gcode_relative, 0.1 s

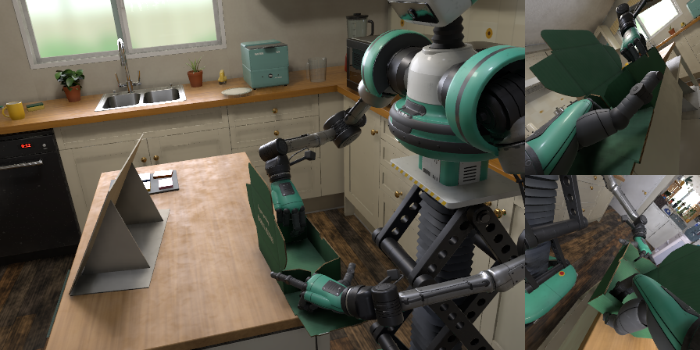R 346 -120 899, 2 -5 -100, -11 99 -5, 11, tips 16 34 125, 23 60 124, 6 59 125, -10 44 55, -22 42 51. L 381 118 839, 31 -46 -83, -55 62 -56, 0, tips 120 -35 40, 21 -44 63, 8 -45 60, -14 -147 95, -24 -37 54. Base. Camera 602 919 1516, -16 -91 -39, -98 20 -8

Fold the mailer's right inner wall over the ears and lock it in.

T1 G91 G1 X0.0 Y0.0 Z0.0 A0.0 B0.0 C0.0 S9.9
T1 M100 (middle) -0.9 -0.4 -1.1
T2 M100 (ring) -2.2 2.0 1.7
